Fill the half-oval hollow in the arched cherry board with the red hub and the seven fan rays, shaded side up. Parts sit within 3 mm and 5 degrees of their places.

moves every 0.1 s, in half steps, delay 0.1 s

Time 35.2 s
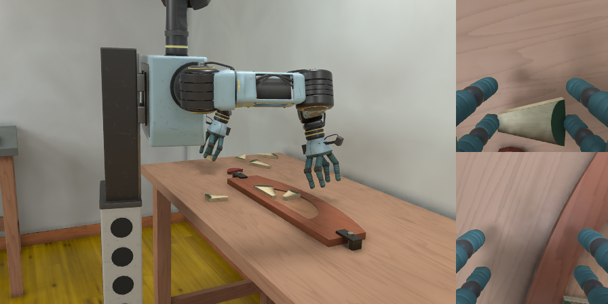C513 R578593570524594478432501427075t519454631i519545632m481545632r481455631e552519509 L484593650467594492475500597056t519536631i519464631m481463631r481537631e432517674

R526500406500514500500 L586500396500550500500
R530498392500516500500i500503500 L594498386500552500500
R532498381500518500500e501486409 L596498383500554500500r500488498
R532498377500520500500 L597498381498556499500m500513499e676552459
R533498375500520500500 L597498381499556497500
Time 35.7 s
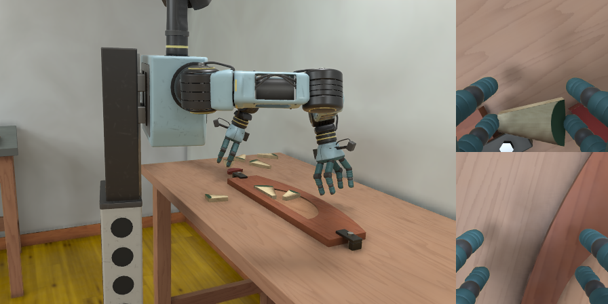C513 R585593549522595476424501435080t519452631i519548631m481548631r481452631e553517490 L503593629465593505512499599056t519536631i519464631m481463631r481537631e468532674

R534498374499520502500 L597496381499556497500e667518425
R534500374499520502500 L597498381499556497500e659502411
R535500372499520502500 L599498382498556499500m500513498e650480399
R534500374498520499500 L601498383498556499500e636472386
R534498374498520499500 L601498383499556497500e622464375
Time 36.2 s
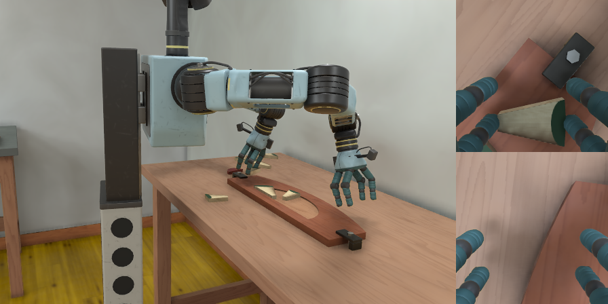C513 R592593524518595473416501446080t519452631i519548631m481548631r481452631e549515472 L524593606469593517549500587056t519536631i519464631m481463631r481537631e500533656

R532498377498520499500 L601500383499556497500m500513498e604472367
R532498381500518500500 L601502383499556497500e586480361
R528498391500516500500 L599506387499556497500m500513498
R525498405498514499500 L595510394499552497500r500487498
R519498425498512499500 L581514409499546497500
